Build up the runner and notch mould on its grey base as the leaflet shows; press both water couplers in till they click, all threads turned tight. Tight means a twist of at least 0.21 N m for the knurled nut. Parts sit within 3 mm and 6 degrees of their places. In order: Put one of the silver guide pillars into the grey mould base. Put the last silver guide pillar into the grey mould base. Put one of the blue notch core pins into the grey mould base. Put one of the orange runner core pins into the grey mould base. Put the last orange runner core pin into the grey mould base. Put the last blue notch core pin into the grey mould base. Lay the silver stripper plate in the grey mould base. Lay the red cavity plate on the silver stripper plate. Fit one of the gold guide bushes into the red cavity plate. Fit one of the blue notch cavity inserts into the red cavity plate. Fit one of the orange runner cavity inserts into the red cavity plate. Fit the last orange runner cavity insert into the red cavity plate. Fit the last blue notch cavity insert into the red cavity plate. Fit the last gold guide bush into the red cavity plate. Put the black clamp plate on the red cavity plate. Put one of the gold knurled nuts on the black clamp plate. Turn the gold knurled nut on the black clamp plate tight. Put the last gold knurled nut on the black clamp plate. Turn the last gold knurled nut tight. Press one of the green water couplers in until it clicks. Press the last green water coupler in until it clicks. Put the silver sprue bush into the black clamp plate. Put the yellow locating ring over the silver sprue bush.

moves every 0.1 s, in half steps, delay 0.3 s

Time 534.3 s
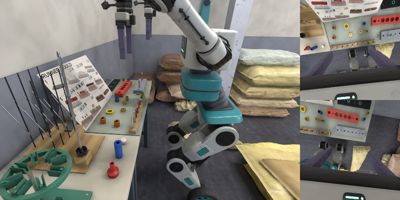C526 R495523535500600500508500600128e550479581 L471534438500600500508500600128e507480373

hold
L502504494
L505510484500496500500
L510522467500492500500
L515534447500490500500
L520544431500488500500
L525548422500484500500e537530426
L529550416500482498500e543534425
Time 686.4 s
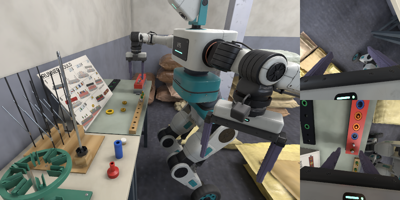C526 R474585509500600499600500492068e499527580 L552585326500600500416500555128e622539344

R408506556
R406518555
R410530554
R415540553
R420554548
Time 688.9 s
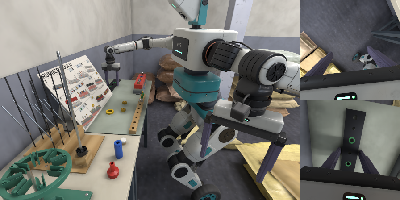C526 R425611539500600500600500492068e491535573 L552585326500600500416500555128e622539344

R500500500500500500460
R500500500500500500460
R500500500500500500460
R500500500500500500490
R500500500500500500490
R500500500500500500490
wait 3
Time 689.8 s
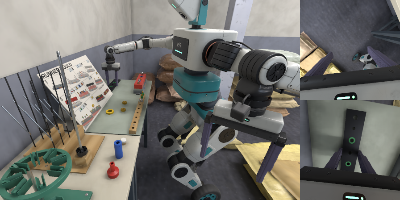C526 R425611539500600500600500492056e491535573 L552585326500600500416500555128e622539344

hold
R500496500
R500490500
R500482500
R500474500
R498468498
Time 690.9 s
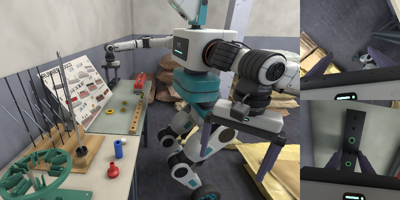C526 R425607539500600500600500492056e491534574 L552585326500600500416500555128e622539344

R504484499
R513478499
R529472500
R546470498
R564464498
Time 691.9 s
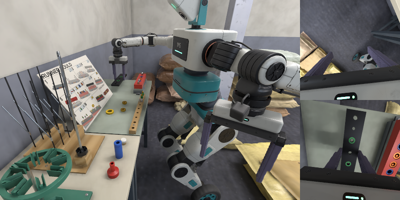C526 R442597539499600500600501492056e501530582 L552585326500600500416500555128e622539344

R592452492
R586456492
R574468492
R559480491
R541490493
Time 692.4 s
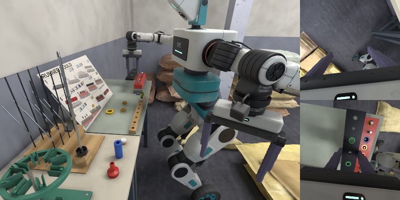C526 R468586537499600500600500492056e518527591 L552585326500600500416500555128e622539344

R524496495
R511504496
R504508499
R500502500502500500500
hold
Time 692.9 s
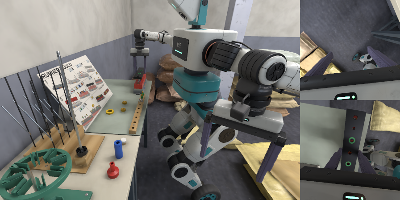C526 R480584535500600500600500492056e526526594 L552585326500600500416500555128e622539344

hold
hold
R500494500
R502498498
R502506498
R502512500
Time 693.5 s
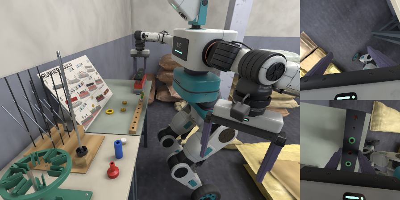C526 R480586535500600500600500492056e526526594 L552585326500600500416500555128e622539344

R500516500
R500516498
R502506500
hold
hold
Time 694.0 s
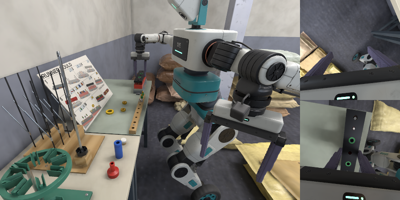C526 R480591535500600500600500492056e526527594 L552585326500600500416500555128e622539344

hold
R500494498
R500498498
R500502500
R500502500
R500498500
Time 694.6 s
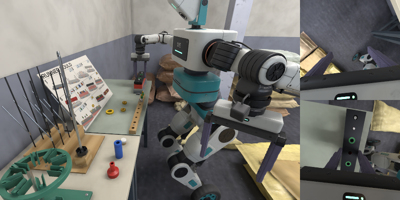C526 R480592535500600500600500492056e527527594 L552585326500600500416500555128e622539344

hold
hold
R500502500500500500512
hold
hold
hold
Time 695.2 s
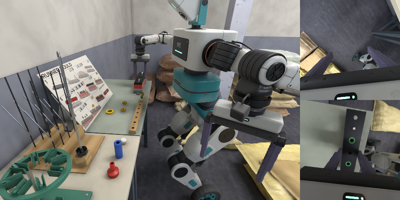C526 R480594535500600500600500492056e527527594 L552585326500600500416500555128e622539344

hold
hold
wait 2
R502488500
R502478500
R500474500
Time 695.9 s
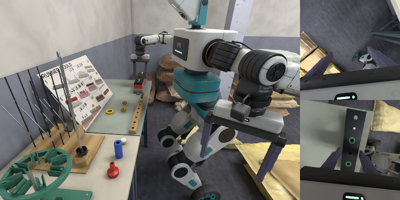C526 R480594535500600500600500492068e527527594 L552585326500600500416500555128e622539344

R500476500
hold
R500496500
hold
hold
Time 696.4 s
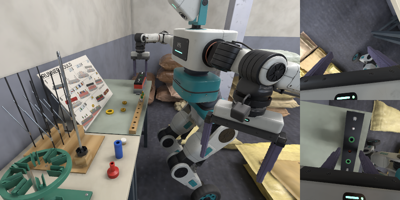C526 R480589535500600500600500492068e527526594 L552585326500600500416500555128e622539344

R498488498500500500472
R497474493
R493466478
R489464459
R482476433e421494470 Le500502500
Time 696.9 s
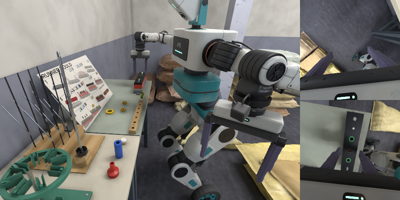C526 R480586535500600500600500492068e526526594 L552585326500600500416500555128e622539344

R475490410
R471500399
R471508397
R471512397
R471514397e421498423
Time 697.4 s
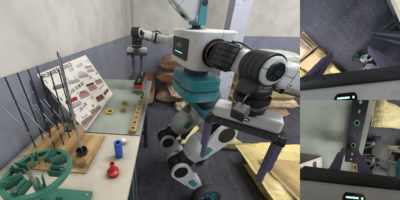C526 R475580517500600501600500492040e508525586 L552585326500600500416500555128e622540344

R471516397e430496419
R471516397
R471520397
R473524400
R475534410
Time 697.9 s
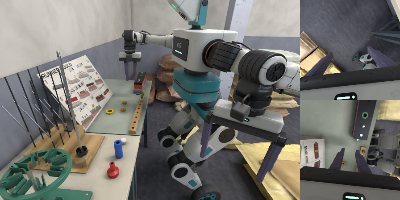C526 R467584489501600501600499492040e483525564 L552585326500600500416500555128e622540344

R477548427
R484562453
R491566474
R496554491
R498534498
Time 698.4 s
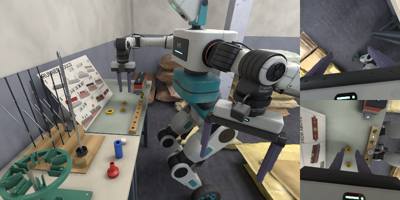C526 R461594465501600501600499492040e471529540 L552585326500600500416500555128e622540344

R500516500
hold
hold
R498506502
R498516502
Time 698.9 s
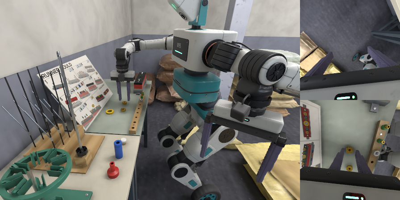C526 R460604462500600500600500492040e471535536 L552585326500600500416500555128e622540344

R498522500
R498524500
R500520500
R500514500
R500508500
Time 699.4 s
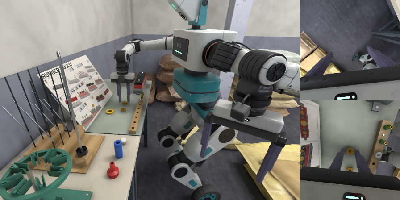C526 R460608462500600500600500492040e471536537 L552585326500600500416500555128e622540344

hold
hold
hold
R500498500500498500460
hold
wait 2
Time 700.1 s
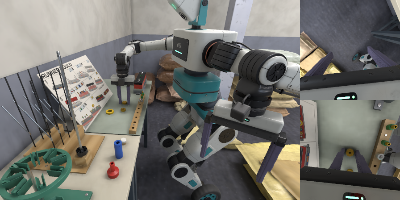C526 R460610463500600500600500492040e471538537 L552585326500600500416500555128e622540344

hold
hold
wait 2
R500488500
R500470502
R500446508
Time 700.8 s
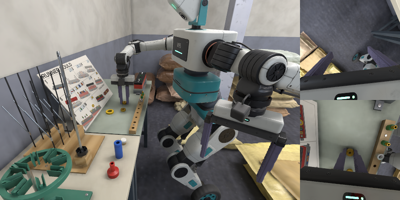C526 R460610463500600500600500493026e471538537 L552585326500600500416500555128e622540344

R506428520
R511424541
R514432565
R518448584
R522462597e543478591
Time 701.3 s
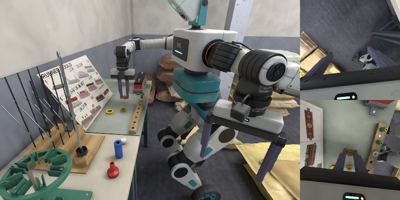C526 R460599465500600500600500493026e471533539 L552585326500600500416500555128e622540344

R525472602
R526476604
R526478604
R524478604
R524480606
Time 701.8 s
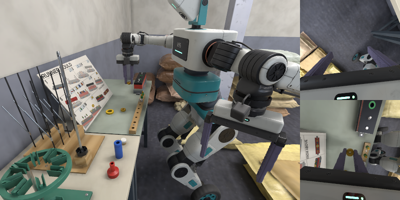C526 R466586488499600499600501493026e481526561 L552585326500600500416500555128e622539344

R524482606
R526482606
R524484606
R524486606
R524488604
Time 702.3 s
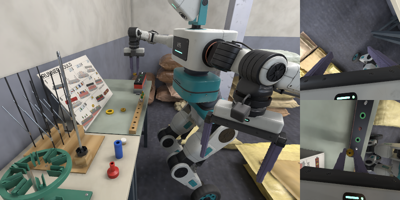C526 R473580517500600500600500493026e504525584 L552585326500600500416500555128e622539344

R524498597
R521508589e586506517
R514524565e563506510
R507538541e542504505
R504538519e522500503
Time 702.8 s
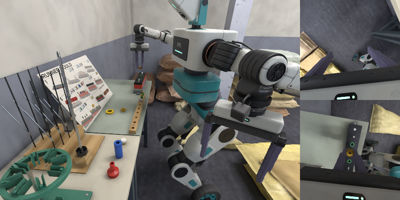C526 R479577545500600500600500493026e533526595 L552585326500600500416500555128e622539344

R503528505e512502503
R500514500
hold
hold
R500500500
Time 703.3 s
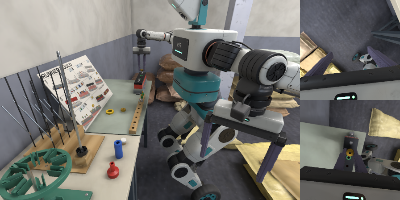C526 R482585556500600500600500493026e544527596 L552585326500600500416500555128e622540344

hold
R500502500
R500504498500502500500
R500508498
R500512500
R500516500
R500514500
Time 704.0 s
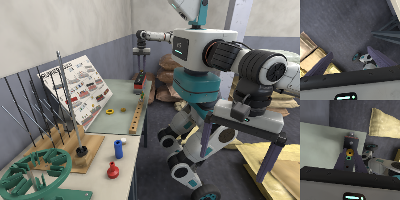C526 R482586555500600500600500492026e544527596 L552585326500600500416500555128e622540344

R500508500
R500502502
hold
hold
R500502502500542500500
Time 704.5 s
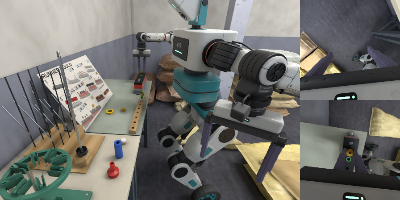C526 R482589555500600500600500492026e544526596 L552585326500600500416500555128e622540344

R500502500500584500500
R500502500500596500500
R500502500500598500500
R500502500500598500500e502504502
R500502500500598500500
R500502500500598500500
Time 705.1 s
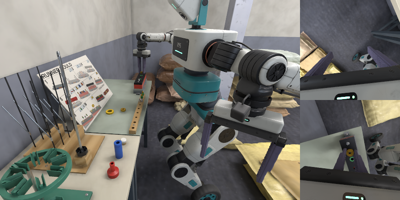C526 R482589555500600500584500446026e544526596 L552585326500600500416500555128e622540344

R500500500500598502500
R500500500500598500500e502502502
R500500500500598500500
R500500498500598500500
R500500498500598500500
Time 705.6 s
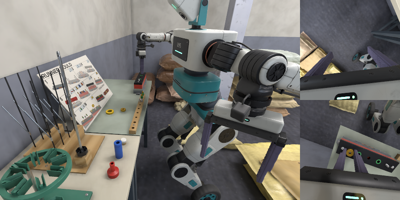C526 R482589555500600500506500400026e545526596 L552585326500600500416500555128e622540344

R500500498500598500500e496504501
R500500498500598500500
R500500498500596500500
R500500498500596500500
R500500498500598500500
